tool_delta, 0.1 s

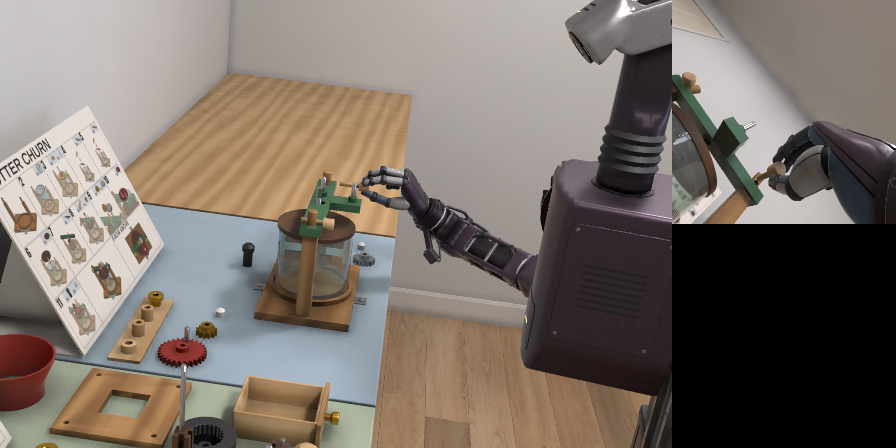R 112 526 1468, -99 0 11, -3 -97 -25, 10, tips 13 27 104, 20 50 105, 5 49 105, -8 35 48, -18 34 44. Base. Camera 710, 4 38 92, 99 -10 0

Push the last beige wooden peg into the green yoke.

R499500502499499499490t501514496i498490496m499494498r500500500l500501499 B500500500
